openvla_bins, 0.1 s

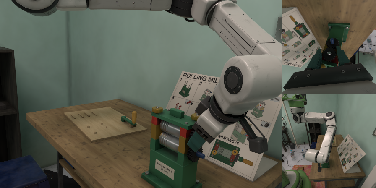R 145 106 564, -16 59 79, -73 47 -50, 49. Base. Camera 393, 4 -97 -23

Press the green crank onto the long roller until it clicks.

131 129 124 128 128 128 132 128 128 128
